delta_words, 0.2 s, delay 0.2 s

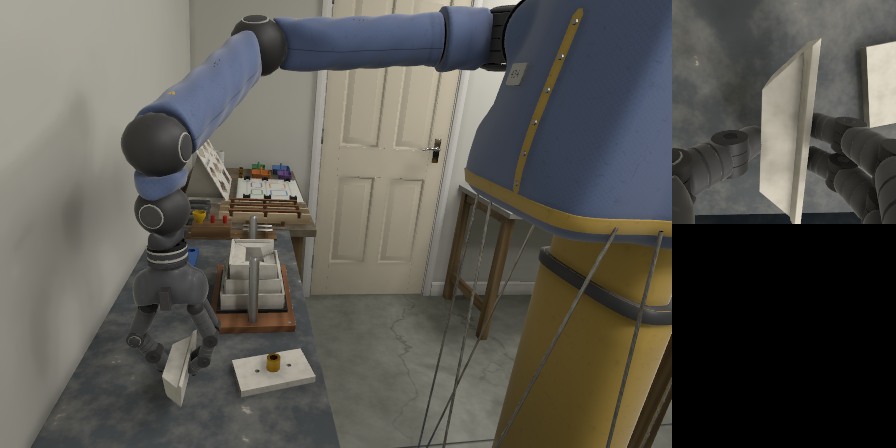R -223 472 608, 6 100 1, 99 -6 16, 28, tips 0 -25 175, 15 25 177, -15 25 178. Camera 551, 3 33 94, 100 -9 0

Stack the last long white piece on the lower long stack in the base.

R right 17 up 74 away 73 tipaway 0 close 15t500524490i500481493m500480493
